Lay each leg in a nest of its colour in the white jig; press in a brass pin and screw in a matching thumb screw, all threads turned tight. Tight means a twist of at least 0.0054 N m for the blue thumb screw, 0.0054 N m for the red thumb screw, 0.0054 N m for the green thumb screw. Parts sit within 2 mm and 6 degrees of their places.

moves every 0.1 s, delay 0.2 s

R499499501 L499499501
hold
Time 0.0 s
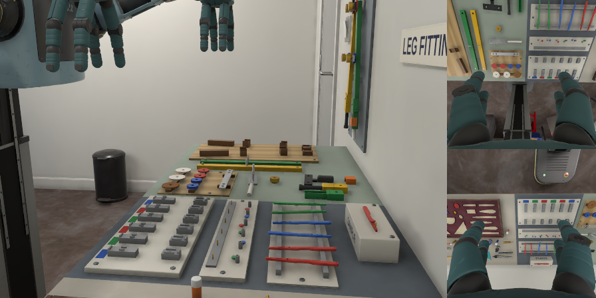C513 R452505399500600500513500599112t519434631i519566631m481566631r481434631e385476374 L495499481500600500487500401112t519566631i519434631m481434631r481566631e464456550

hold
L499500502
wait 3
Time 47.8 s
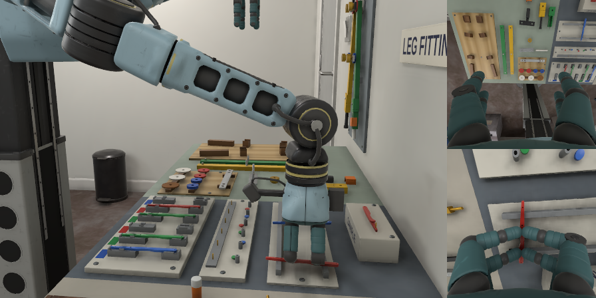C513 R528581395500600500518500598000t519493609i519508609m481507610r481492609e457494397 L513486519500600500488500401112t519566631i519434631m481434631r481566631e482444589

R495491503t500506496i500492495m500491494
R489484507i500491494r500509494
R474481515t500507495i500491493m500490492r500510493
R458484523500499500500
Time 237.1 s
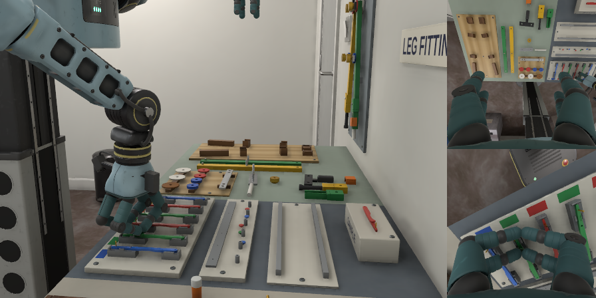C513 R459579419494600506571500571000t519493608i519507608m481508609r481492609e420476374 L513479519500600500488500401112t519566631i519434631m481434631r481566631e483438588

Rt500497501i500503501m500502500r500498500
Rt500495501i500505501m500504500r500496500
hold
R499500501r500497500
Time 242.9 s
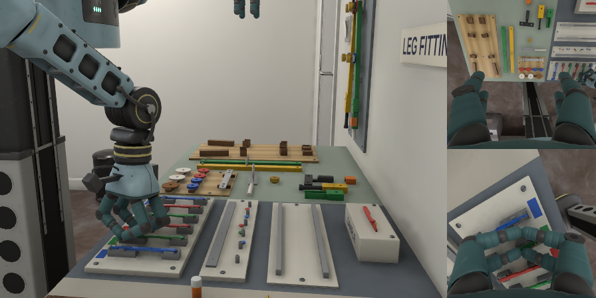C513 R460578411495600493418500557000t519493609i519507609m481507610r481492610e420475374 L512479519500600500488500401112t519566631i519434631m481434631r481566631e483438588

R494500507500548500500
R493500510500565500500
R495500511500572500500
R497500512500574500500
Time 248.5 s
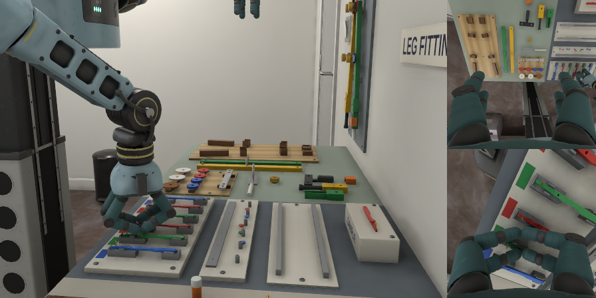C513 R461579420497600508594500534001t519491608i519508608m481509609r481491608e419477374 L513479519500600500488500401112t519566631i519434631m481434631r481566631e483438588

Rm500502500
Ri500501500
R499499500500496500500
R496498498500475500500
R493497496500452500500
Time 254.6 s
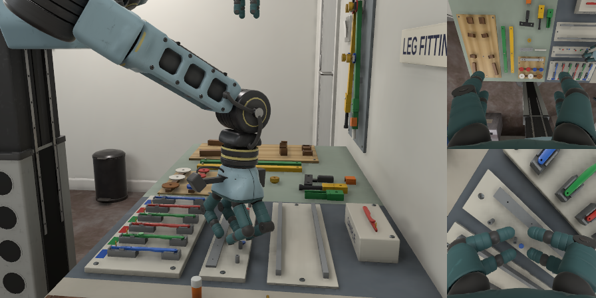C513 R502579411493600495442500581016t519484609i519516609m481516609r481485609e447484386 L513479519500600500488500401112t519566631i519434631m481434631r481566631e483438589

hold
R499499500
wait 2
R500502499500491500500
R501504497500482500500e505499503
R501506497500483500500
R500506499t500505500i500495500m500495500r500505500
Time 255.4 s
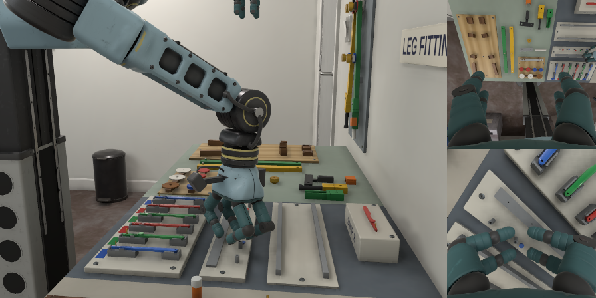C513 R502580411493600495438500578016t519484609i519516609m481516609r481485609e447484387 L513479519500600500488500401112t519566631i519434631m481434631r481566631e483438589

R499505500
Rt500505500i500495500m500495500r500505500
Rt500505500i500495500m500495500r500505500
Rt500505500i500495500m500495500r500505500
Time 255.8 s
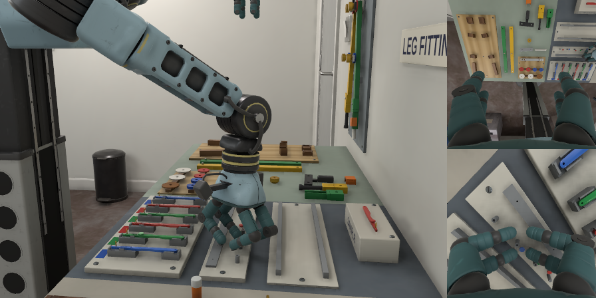C513 R502582410494600494429500570008t519488609i519512609m481512609r481488609e448484387 L513479519500600500488500401112t519566631i519434631m481434631r481566631e483438589

Rt500505500i500495500m500495500r500505500
Ri500497500m500497500r500503500
Rt500501499i500498498m500497498r500502498
hold
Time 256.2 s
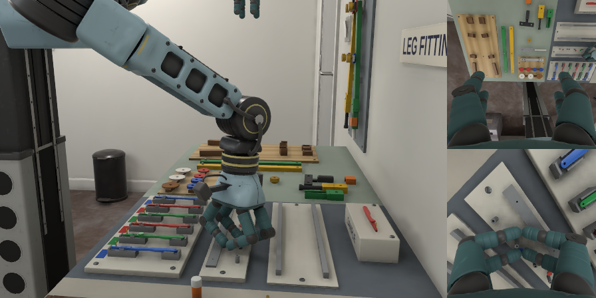C513 R502582410494600494429500570000t519493609i519507609m481508610r481492610e447484387 L512479519500600500488500401112t519566631i519434631m481434631r481566631e483438589

hold
Rm500498498
hold
hold
R500498500
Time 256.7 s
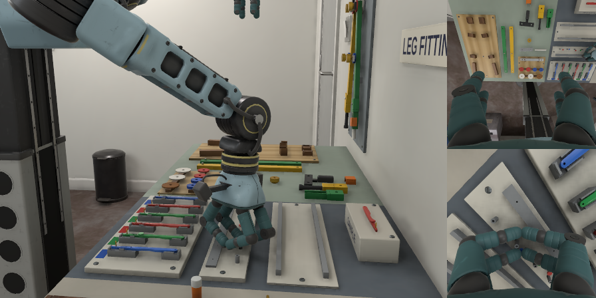C513 R502582410494600494429500570000t519493609i519507608m481508609r481492609e447484387 L513479519500600500488500401112t519566631i519434631m481434631r481566631e483438589

R499495500
R497488500
R492482499500499500500
R479480496500497500500
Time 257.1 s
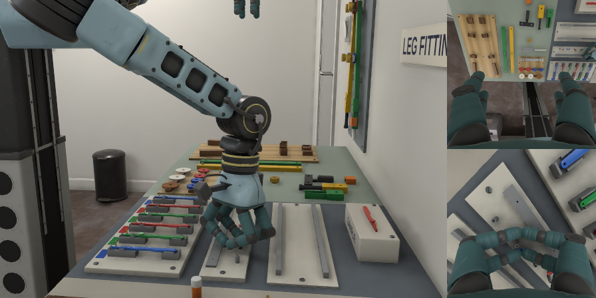C513 R502581410494600494429500570000t519493609i519507608m481508609r481492609e447484387 L513479519500600500488500401112t519566631i519434631m481434631r481566631e483438589

R465482493500496500500
R451487489500495500500
R443490488500494500500
R439494487500493501500
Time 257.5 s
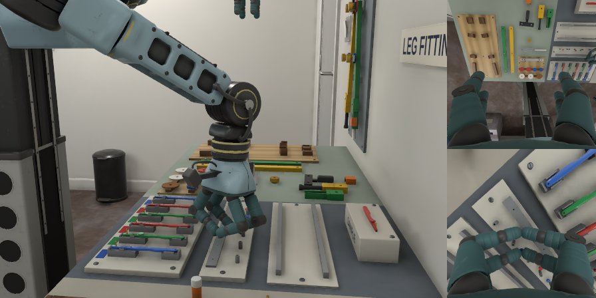C513 R495575408494600494426500568000t519493609i519507608m481508609r481492609e438479380 L513479519500600500488500401112t519566631i519434631m481434631r481566631e483438589

R439496487500493501500
R441499488500494501500
R445501489500494501500
R454504491500495500500
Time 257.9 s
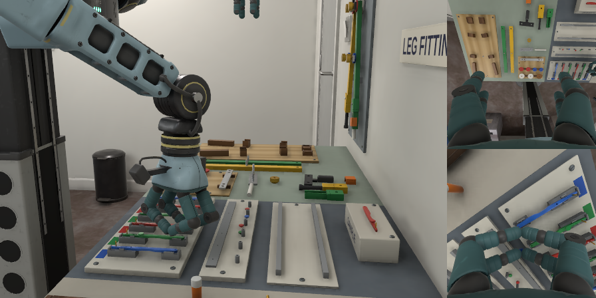C513 R475573403495600493421500562000t519493609i519507608m481508609r481492609e422473374 L512479519500600500488500401112t519566631i519434631m481434631r481566631e483438589

R464506493500496500500
R477505496
hold
hold
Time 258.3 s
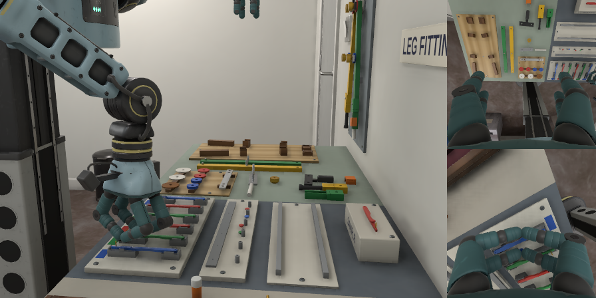C513 R459575399495600493418500557000t519493609i519507608m481508609r481492609e413470373 L512479519500600500488500401112t519566631i519434631m481434631r481566631e483438588

hold
hold
hold
R499502501
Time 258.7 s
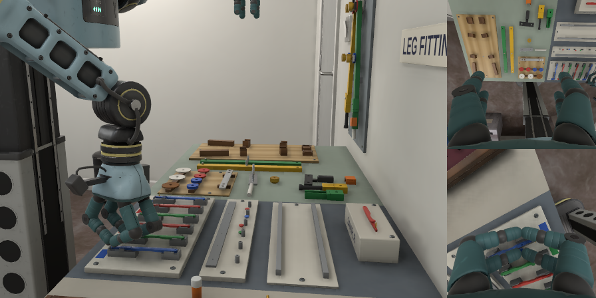C513 R458575399495600493418500557000t519493609i519507608m481508609r481492609e412470373 L513479519500600500488500401112t519566631i519434631m481434631r481566631e483438588

R498505501
R498506501
R499506501
R499504501
R499503501500504500500
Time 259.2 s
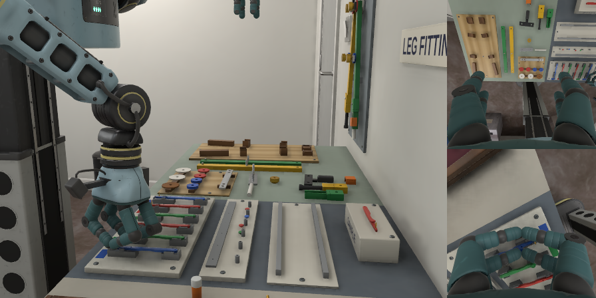C513 R458577399495600493418500557000t519493609i519507608m481508609r481492609e413471373 L513479519500600500488500401112t519566631i519434631m481434631r481566631e483438588

R496502504500524500500
R494501507500547500500
R494500510500565500500
R495499512500572500500
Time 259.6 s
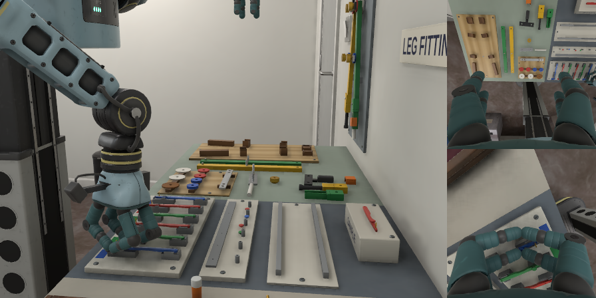C513 R458578400494600494427500568000t519493609i519507608m481508609r481492609e414471373 L513479519500600500488500401112t519566631i519434631m481434631r481566631e483438588

R497499512500574500500
R500499513500575500500
R502500512500575500500
R505500512501575500500
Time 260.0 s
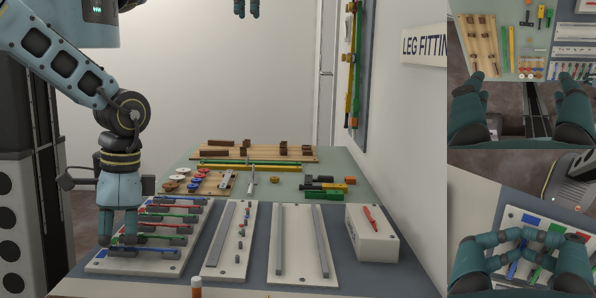C513 R456578404491600500501500600000t519493609i519507608m481508609r481492609e414472373 L512479519500600500488500401112t519566631i519434631m481434631r481566631e483438588

R507499510501575500500e503499500
R508499508501571500500
R506499505500551500500t500499500i500501500m500499499r500501500
Rt500497500i500503500m500502499r500498500
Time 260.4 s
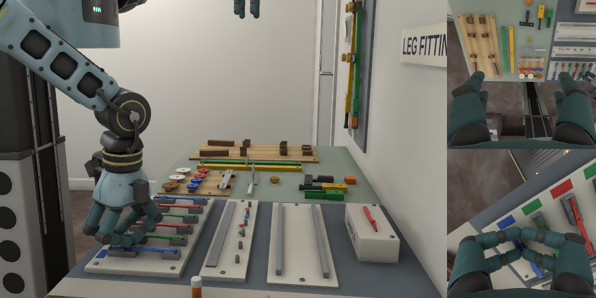C513 R458578408495600508584500555000t519493609i519507608m481508609r481492609e414471373 L512479519500600500488500401112t519566631i519434631m481434631r481566631e483438588

Rt500495500i500505500m500504500r500496500
Rm500504500
hold
R499499501500496500500
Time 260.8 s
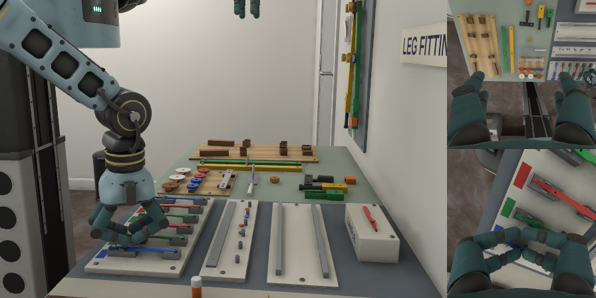C513 R459578408497600508594500533005t519489609i519511608m481510609r481489609e414471373 L513479519500600500488500401112t519566631i519434631m481434631r481566631e483438588

R496498499500476500500
R493497496500452500500
R491497493500435500500
R491498492500428500500
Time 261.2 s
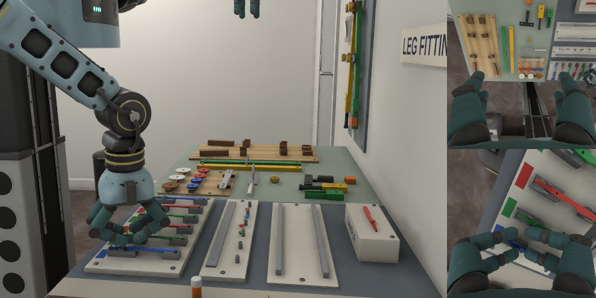C513 R459578408496600508588500547007t519488609i519512609m481512609r481488609e414471373 L513479519500600500488500401112t519566631i519434631m481434631r481566631e483438588

R493499490500426500500
R496499489500425500500
R499500489500425500500
R501501489500425500500
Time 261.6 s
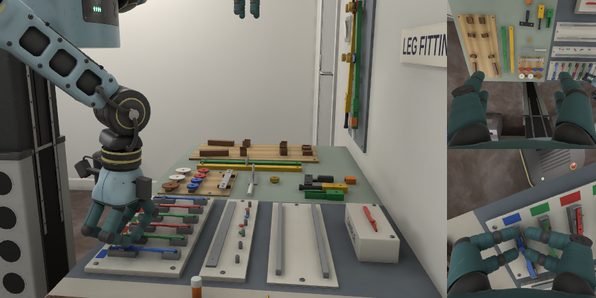C513 R456577405492600503525500597008t519488609i519512609m481512609r481488609e413471373 L512479519500600500488500401112t519566631i519434631m481434631r481566631e483438588

R504502490500425500500
R505502491499429500500
R504501495499450500500
R502500498499473500500
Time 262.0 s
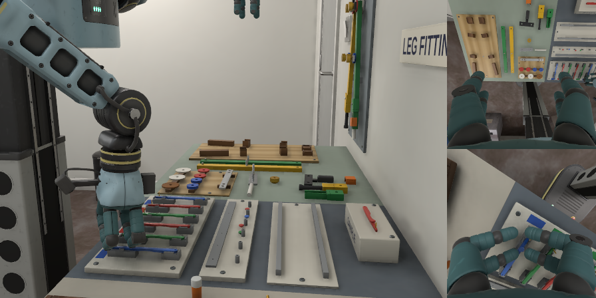C513 R457578401493600496441499581008t519488609i519512609m481512609r481488609e414471373 L513479519500600500488500401112t519566631i519434631m481434631r481566631e483438588

hold
hold
hold
hold
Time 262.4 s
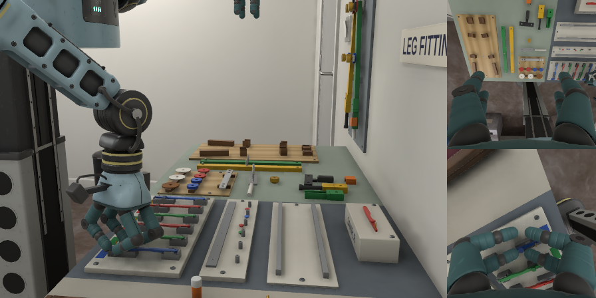C513 R458578399494600493418500557008t519488609i519512609m481512609r481488609e414471373 L513479519500600500488500401112t519566631i519434631m481434631r481566631e483438588

Rt500505500i500496500m500495500r500505500
hold
Rt500505500i500496500r500505500
R499500501501504500500t500504500i500496500m500495500r500505500
R497500503501524500500t500503500i500496500m500499500r500501500
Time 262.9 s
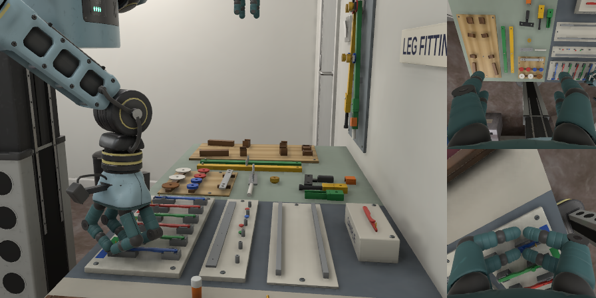C513 R458578400494600493418500557000t519493609i519508609m481508609r481492609e414471373 L513479519500600500488500401112t519566631i519434631m481434631r481566631e483438588

R494500506500548500500t500500499i500499499m500498498r500502498
R493500510499565500500t500500499m500497498
R494500512499573500500e504500500
R497500513500574500500i500499499
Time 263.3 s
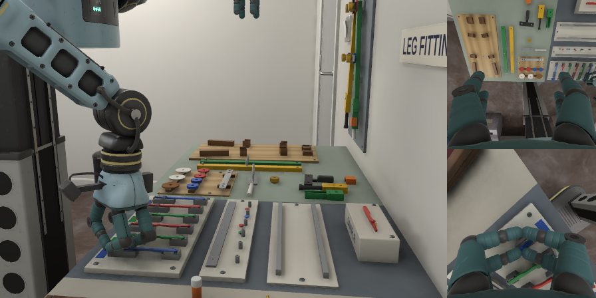C513 R457578401492600496450499586000t519494609i519508609m481508609r481492609e414472373 L512479519500600500488500401112t519566631i519434631m481434631r481566631e483438588

R500500513500575500500r500503498
R502500512500575500500m500498498
R504500511500575501500
R506500510501575500500
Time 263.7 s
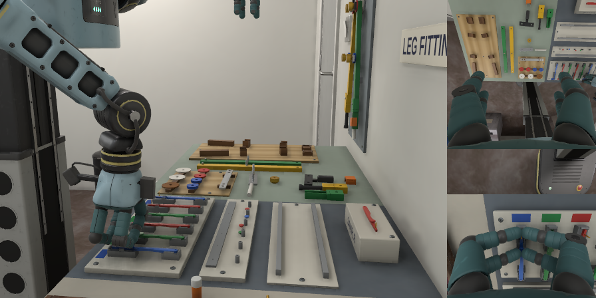C513 R457578406492600504544500590000t519494609i519508608m481508609r481492609e414471373 L513479519500600500488500401112t519566631i519434631m481434631r481566631e483438588

R508500508501571500500
R506500505500550500500t500499500i500500499m500499499r500501499
R503499503500527500500t500496500i500503500m500502500r500498500
Rt500495500i500504501m500504500r500496500
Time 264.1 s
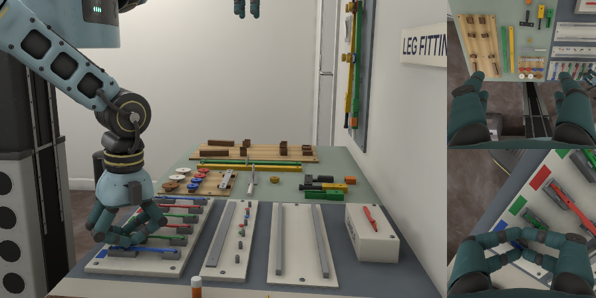C513 R459578408496600508591500541000t519493609i519508608m481508609r481492609e414472373 L512479519500600500488500401112t519566631i519434631m481434631r481566631e483438588

Ri500504501
hold
R498500500500496500500t500499500
R495499499500476500500
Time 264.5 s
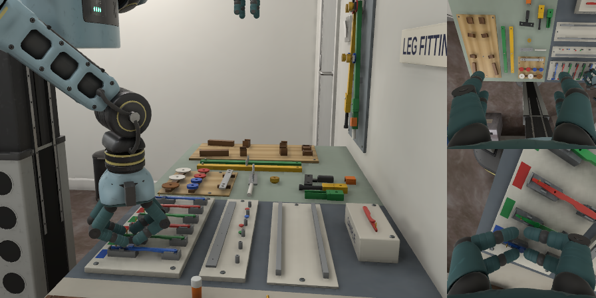C513 R459578408497600509594500533006t519489609i519511609m481511609r481489609e414472373 L513479519500600500488500401112t519566631i519434631m481434631r481566631e483438588

R492497496500452500500
R491496494500435500500
R492497492500428500500
R494498490500426500500
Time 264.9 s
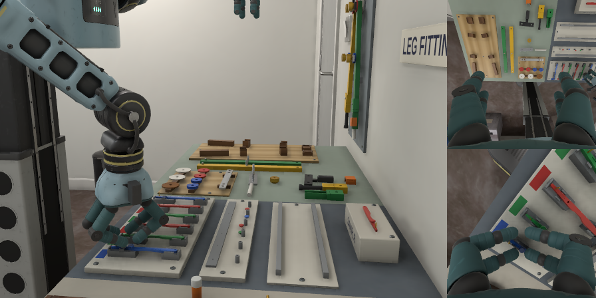C513 R457578407494600507571500570007t519488609i519512609m481512609r481488609e413471373 L513479519500600500488500401112t519566631i519434631m481434631r481566631e483438588

R496499489500425500500
R499500488500425500500
R501501489500425500500
R504502490500425499500e505500500
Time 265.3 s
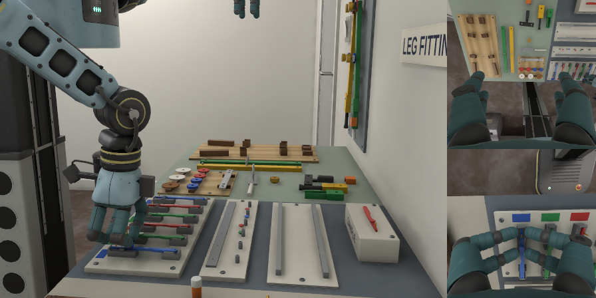C513 R456578402491600499481499598007t519488609i519512609m481512609r481488609e413471373 L513479519500600500488500401112t519566631i519434631m481434631r481566631e483438588

R505502491500429499500t500505500i500495500m500495500r500505500
R504501494500449500500
R502500497499473500500t500505500i500495500m500495500r500505500
Rt500504500i500495500m500495500r500505500
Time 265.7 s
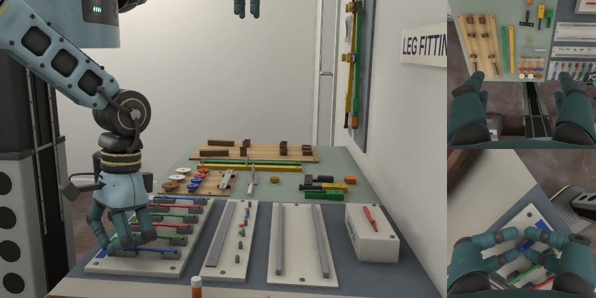C513 R458578400494600494423499564001t519492609i519509609m481509609r481491609e414471373 L513479519500600500488500401112t519566631i519434631m481434631r481566631e483438588

Rt500501500i500498499m500498499r500502499
R499500501t500500499i500498498m500498498r500502498
R499500501500504500500i500499498
R496500504500524500500
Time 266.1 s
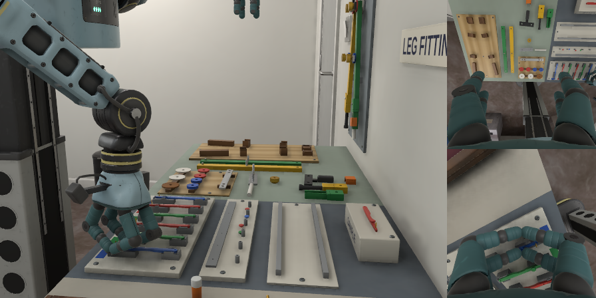C513 R458578399495600493418500557000t519493609i519507609m481508610r481492610e414471373 L512479519500600500488500401112t519566631i519434631m481434631r481566631e483438588

R494500507500548500500
R493500510500565500500
R494500512500572500500
R497499513500574500500
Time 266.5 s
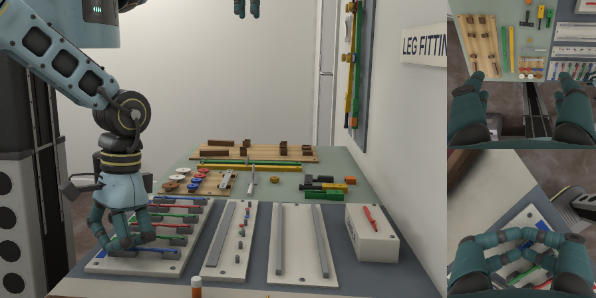C513 R457578401492600496450500586000t519493608i519507609m481508609r481492609e414471373 L513479519500600500488500401112t519566631i519434631m481434631r481566631e483438588

R499499513500575501500
R502499512500575501500
R504500511500575500500
R507500510500575500500
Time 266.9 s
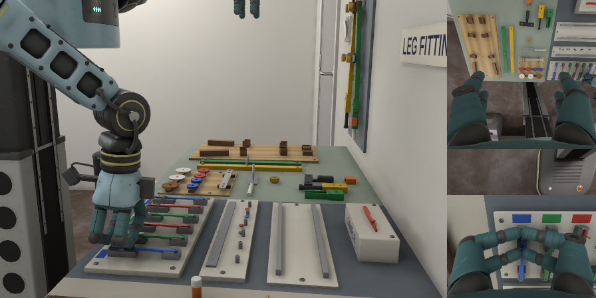C513 R456578405491600503534500594000t519493608i519507609m481508609r481492609e414472373 L512479519500600500488500401112t519566631i519434631m481434631r481566631e483438588

R508500508500571500500
R506500505501551500500t500499500i500500499m500499499r500500499
Rt500497500i500503500m500502500r500498500
Rt500495500i500505500m500504500r500496500
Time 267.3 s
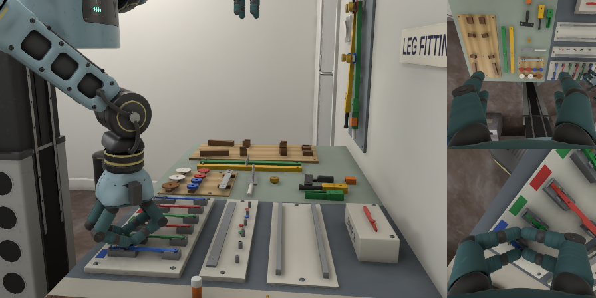C513 R459578408496600508591500541000t519493608i519507608m481508609r481492609e414472373 L513479519500600500488500401112t519566631i519434631m481434631r481566631e483438588

R499499501t500496501i500505501
hold
R499499501500496500500
R496498499499476500500
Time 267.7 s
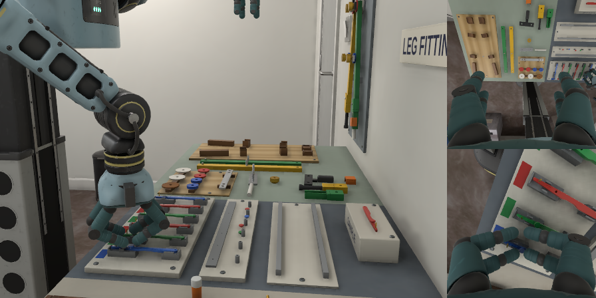C513 R459578408497600509594500534007t519488609i519512609m481512609r481489609e413472373 L512479519500600500488500401112t519566631i519434631m481434631r481566631e483438588

R493497496499452500500
R491497494500435499500
R491497492500428500500e503496499
R493498490500426500500
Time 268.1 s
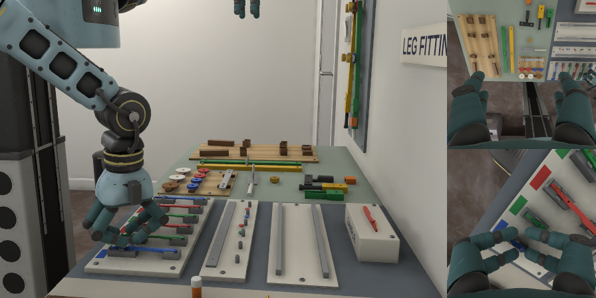C513 R457578407493600506564500577008t519488609i519512609m481512609r481488609e413472373 L513479519500600500488500401112t519566631i519434631m481434631r481566631e483438588

R496499489500425500500
R499500489500425500500
R501501489500425500500
R504501489499425500500
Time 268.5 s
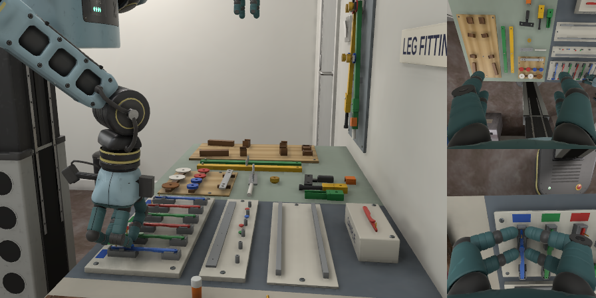C513 R456578403491600500492499600008t519488609i519512609m481512609r481488609e414471373 L513479519500600500488500401112t519566631i519434631m481434631r481566631e483438588

R505502491499429500500
R504501495500450500500
R502500498500473500500
hold
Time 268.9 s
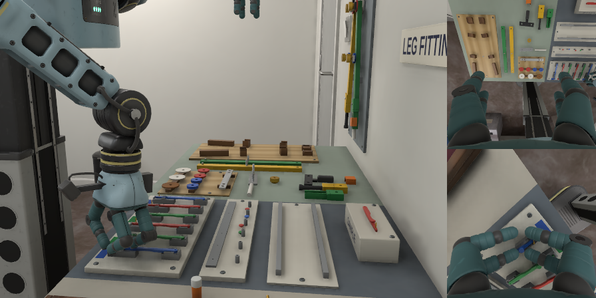C513 R458578400494600494423499564008t519488609i519512609m481512609r481488609e414471373 L513479519500600500488500401112t519566631i519434631m481434631r481566631e483438588

hold
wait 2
R500500501t500505500i500495500m500495500r500505500
hold
Rt500505500i500495500m500495500
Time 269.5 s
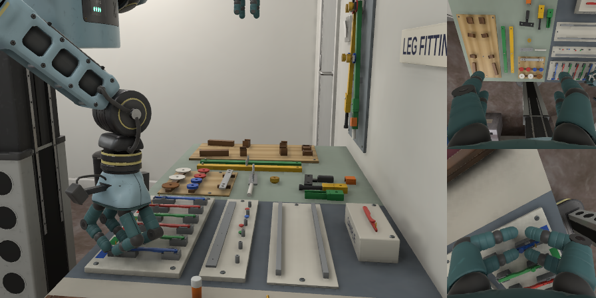C513 R458578399495600493418499557008t519488609i519512609m481512609r481488609e414471373 L512479519500600500488500401112t519566631i519434631m481434631r481566631e483438588

R499499501500504499500t500505500i500495500m500495500r500505500
R496500504500525500500t500502499i500498499m500498499r500502499
R494500507500548500500t500501498i500498498m500498498
R493500510500565500500
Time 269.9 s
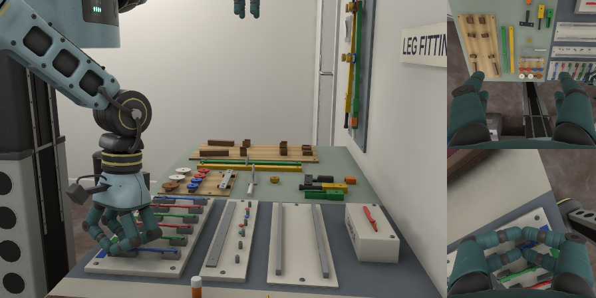C513 R458578399495600494420500559000t519494610i519507610m481508610r481492610e414471373 L512479519500600500488500401112t519566631i519434631m481434631r481566631e483438588

R495500512500572500500
R497500512500574501500
R499500513500575501500r500502498
R502500512500575501500
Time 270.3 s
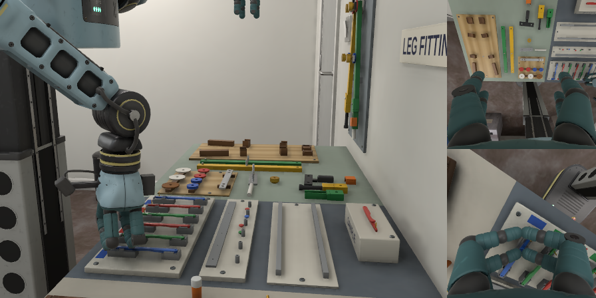C513 R456578403492600499480500598000t519494608i519507609m481508609r481492609e414471373 L513479519500600500488500401112t519566631i519434631m481434631r481566631e483438588

R504500512500575500500
R507500510500575500500
R508500508500571500500i500499499
R506499505500551500500t500499500i500500499m500499499r500501499
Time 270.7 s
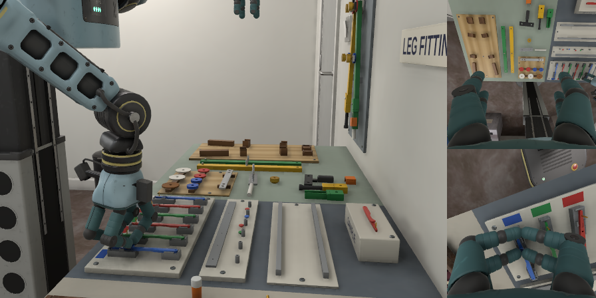C513 R457578407493600505562500578000t519494608i519507608m481508609r481492609e414472373 L513479519500600500488500401112t519566631i519434631m481434631r481566631e483438588

Rt500496500i500503500m500502500r500498500
Rt500495500i500505500m500504500r500496500
R499500501i500505501
Ri500503501
